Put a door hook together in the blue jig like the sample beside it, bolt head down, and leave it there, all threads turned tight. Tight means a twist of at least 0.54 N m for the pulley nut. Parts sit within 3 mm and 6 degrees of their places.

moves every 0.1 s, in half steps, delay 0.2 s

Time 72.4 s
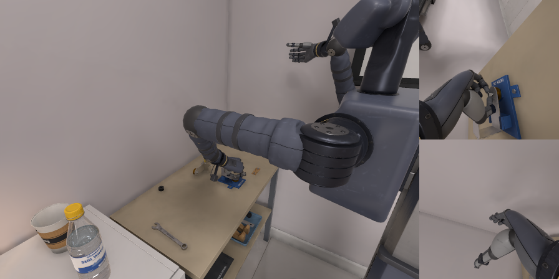C523 R600497524413494550546526585096t515488623i521606624m504606625r487607622l472604602e668563491 L532643468512584554401504516002t518466606i519442608m507455564r490459558l478459553e494547394

hold
L500500500499486498500r500499499
L500500500499468498500t500499499i500502499e479504477
L501498502500442500500t500501500i500499500r500501500
L501498502501420502500t500502500i500498500r500501501
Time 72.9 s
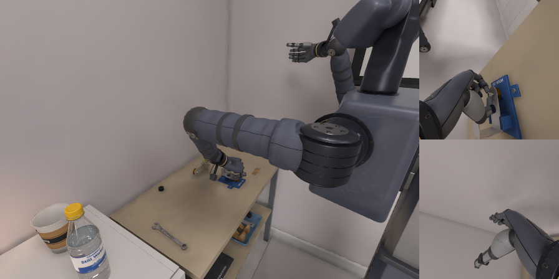C523 R600497524413494550546526585096t515488623i521606624m504606625r487607622l472604602e668563491 L533643468511584553401504514002t518466606i519442608m507455564r490458558l478459552e493547393

L500498500503410501500t500504501i500497500
L499500498500408500500t500504501i499496500
L496502497500408500500t500504501
L496500497501408502500t500502499i500498500
L497500499501408502500t500499499i500498500m500501504r500500502l500501502e533578517
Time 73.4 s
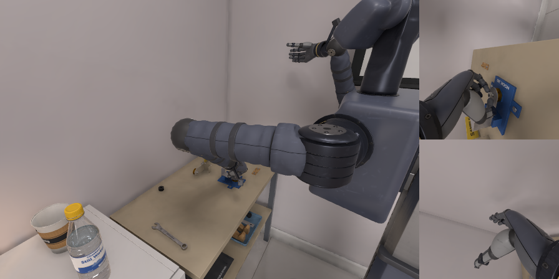C523 R600497524413494550546526585096t515488623i521606624m504606625r487607622l472604602e668563491 L531643468477584549412504453007t517470607i518439608m507455564r490459558l478459552e485555382

L500500500501406502500m500500506r500502503l501502503
L501500502501406502500m500501507r500501506l500501502e563560553
L502502499501408502500m499500505l500500502
L502500499501408502500m499500504l500500502e581546558
Re494502501 L502502499501410502500r500500502
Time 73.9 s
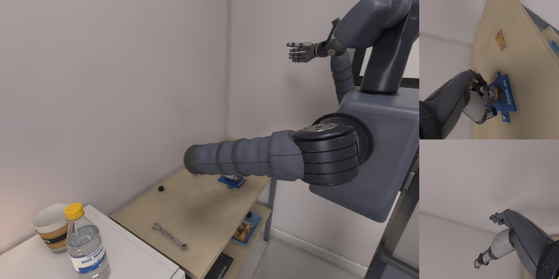C523 R600497524413494550546526585096t515488623i521606624m504606625r487607622l472604602e668563491 L529643466447584509488503401010t517471606i518436608m507456570r490460562l478460555e495575387

L503500501501432502500l500500502
L503502501498458501500
L500502500498480501500l500500502e524516508
Ll501501502
hold
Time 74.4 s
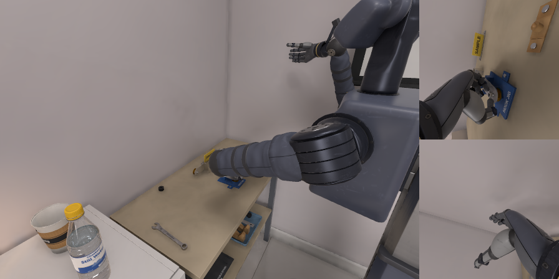C523 R600497525413494550546526585096t515488623i521606624m504606625r487607622l472604602e667564491 L530643465453584473553503415010t517471606i518435608m506456574r490460566l478460558e512584398

hold
Lt500496500i500505500
Lt500495500e504512494
L500500500500502500500i501506500
L499500498500504500500i501506499e499512489
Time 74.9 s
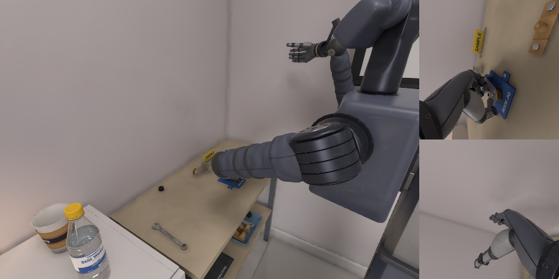C523 R600497524413494550546526585096t515488623i521606624m504606625r487607622l472604602e667564491 L530643465453584472555503417007t517469606i518438608m506456574r490460566l479461560e513585398

L500498500502508499500t500503500i501506499
L500500500500516500500t500501499i500502499l500500499
L500500500500540500500t500497498i500503498m500500497r500499498l500500498
L500500500500564500500i500502498r500500497l501500497
L500500500500582500500t501495498i501504498m500500497r500500497e424466451
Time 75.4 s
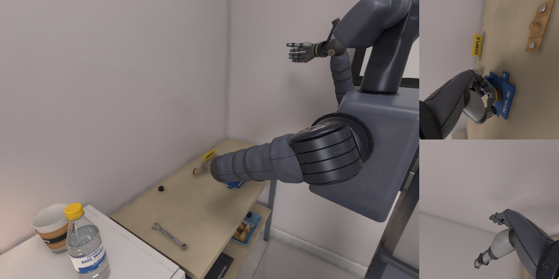C523 R600497524413494550546526585096t515488623i521606624m504606625r487607622l472604602e667564491 L530643465451584475550503413004t517469607i519443609m506456574r490460566l479461560e512587396

L500500500500590500500m500500497r500500497l501500497
L500498500499592498500m500500497r500500497e423448440
L502500499499594498500t500497499m500500497r500500497l500500498
L502500499501594497500m500500497l500499498e443430457
L502500499501594497500
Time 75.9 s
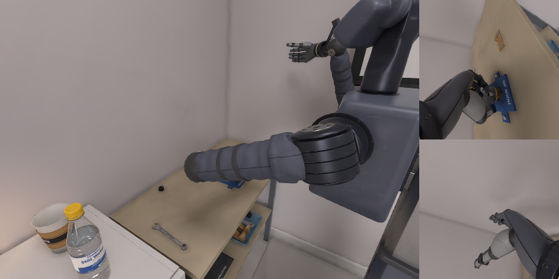C523 R600497524413494549546526585096t515488623i521606624m504606625r487607622l472604602e667564491 L530643467449584519469502405002t518466606i519442608m506456568r491460561l479461555e493578383

L503500501499592498500m500499498r499499499l500499499
L502500504499590498500
L501498502501592497500e533394569
L501496502501590497500r500499499l500499499e540436565
Re500500500 L502498499497578499500e534486545
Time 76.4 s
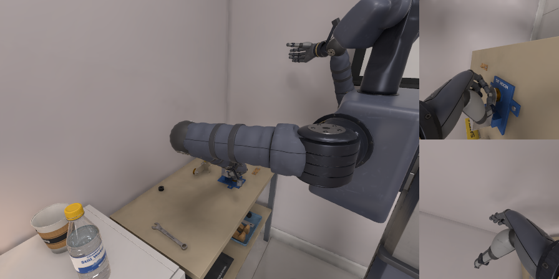C523 R600497524413494550547526585096t515488623i521606624m504606625r487607622l472604602e667564491 L531643468482583552407503463002t518466606i519442608m506455565r490459559l479460553e485554382

L501500497496562500500e524516530
L501500497497536499500
L502500499500514500500
L502500499500502500500
hold
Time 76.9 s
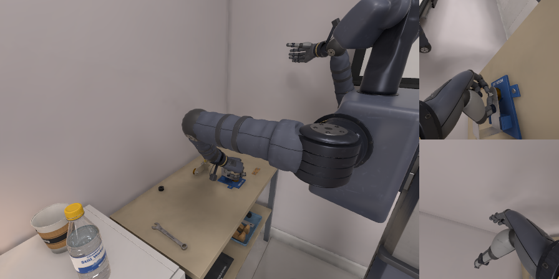C523 R600497524413494550546526585096t515488623i521606624m504606625r487607622l472604602e667564491 L533643468513584553402504517002t518466606i519442609m506455565r490459558l478459552e493549393

hold
hold
L500500500500486500500t499499499i500503498e490504489
L500500500500468500500t500499500i500501500
L500498500500444500500t500502500i500499500
L501498502500420500500t500503500i500497500
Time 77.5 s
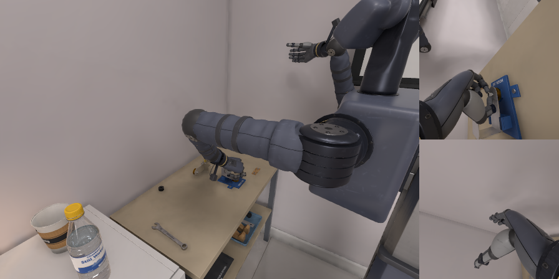C523 R600497524413494550546526585096t515488623i521606624m504606625r487607622l472604602e667564491 L533643468510584553401504513002t518466606i518442608m506455565r490459558l478459552e492549392

L501498502500410500500t501504500i500496500
L499500498500408500500t500505501i499494500m500500502r500500502l500501501
L497500499501408502500m500501505r500502503l501502503e495570478
L496500497501408502500t499501500m500500506r500502503l501502503e513572500
L497500499501406502500t500498499i500500499m500500505r500502503l500501505
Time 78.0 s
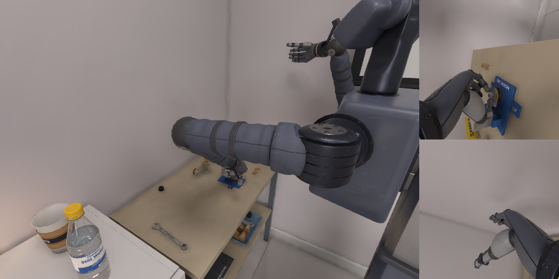C523 R600497524413494550546526585096t515488623i521606624m504606625r487607622l472604602e667564491 L531643468473584547416504446010t518471607i518437609m506455565r490459558l478459553e486554383

L500500500501406502500t500498499m500500504r500500502e548564541
L500500500501408502500m500500502r500500502
L501500502501408502500m500500502r500500502l500500502e569550557
L501500502501406502500r500500502
L501498502501410502500
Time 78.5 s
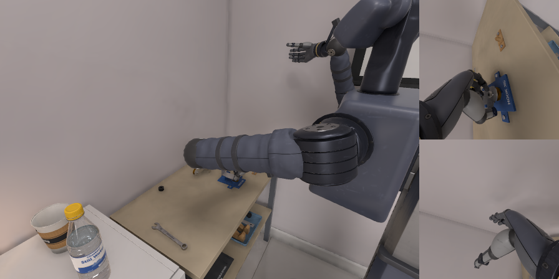C523 R600497524413494550546526585096t515488623i521606624m504606625r487607622l472604602e667563491 L529643466447584509488503401011t518471606i518435608m506456573r490461563l478461558e495571389

L502500499501432502500r500499501
L502502499499458503500r500499501e546534515
L502500499498480501500l501500500
L502500499500494500500
hold
